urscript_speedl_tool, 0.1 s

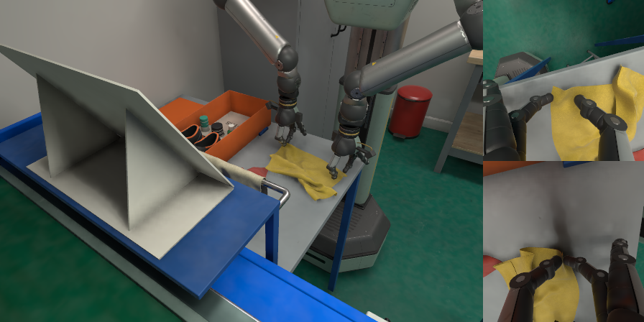R 127 674 977, -1 100 0, 67 1 74, 0, tips 0 -11 143, 23 84 143, 0 7 145, -23 87 141. L 287 693 817, -3 100 -1, -83 -3 -56, 32, tips 0 26 145, 23 -100 131, 0 -24 146, -23 -103 129. Base. Camera 711, -3 61 79, 100 5 0

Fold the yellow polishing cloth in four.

speedl(in_tool([0.000, 0.000, 0.000, 0.00, 0.00, 0.00]), a=5) # right
rq_move(255) # right
set_thumb([0.000, 0.000, 0.000]) # right
set_index([0.000, 0.000, 0.000]) # right
set_middle([0.000, 0.000, 0.000]) # right
set_ring([0.000, 0.000, 0.000]) # right
speedl(in_tool([0.000, 0.000, 0.000, 0.00, 0.00, 0.00]), a=5) # left
rq_move(192) # left
set_thumb([0.000, -0.026, -0.009]) # left
set_index([0.000, 0.016, 0.015]) # left
set_middle([0.000, 0.025, -0.014]) # left
set_ring([0.000, 0.000, 0.000]) # left
set_base([0.000, 0.000, 0.00])
